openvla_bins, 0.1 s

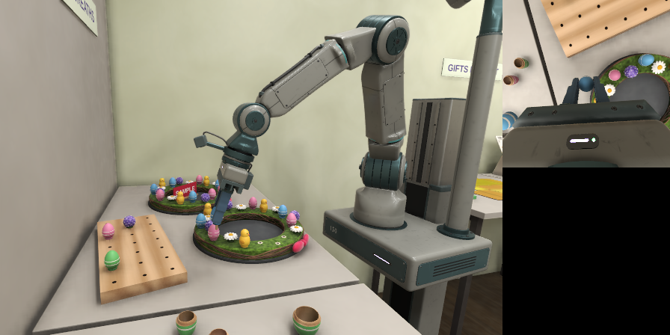R -76 105 646, -34 93 13, -17 -20 97, 27. Base. Camera 358, 3 -98 -19

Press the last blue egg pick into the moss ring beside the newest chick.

143 127 137 128 128 128 35 128 128 128
